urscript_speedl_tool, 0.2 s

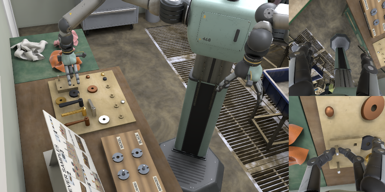R -344 1096 1334, 3 100 -6, 36 -6 -93, 2, tips 0 -11 145, 23 92 137, 0 9 146, -23 94 136. L 401 733 830, 0 100 0, -95 0 31, 126, tips 0 76 145, 23 -74 147, 0 -74 147, -23 -74 147. Base. Camera 1160, 4 68 73, 100 -6 0

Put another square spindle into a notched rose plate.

speedl(in_tool([0.000, 0.000, 0.000, 0.00, 0.00, 0.00]), a=5) # right
rq_move(255) # right
set_thumb([0.000, 0.000, 0.000]) # right
set_index([0.000, -0.022, 0.011]) # right
set_middle([0.000, 0.000, 0.000]) # right
set_ring([0.000, -0.021, 0.013]) # right
speedl(in_tool([0.000, 0.000, 0.000, 0.00, 0.00, 0.00]), a=5) # left
rq_move(0) # left
set_thumb([0.000, 0.000, 0.000]) # left
set_index([0.000, 0.000, 0.000]) # left
set_middle([0.000, 0.000, 0.000]) # left
set_ring([0.000, 0.000, 0.000]) # left
set_base([0.000, 0.000, 0.00])
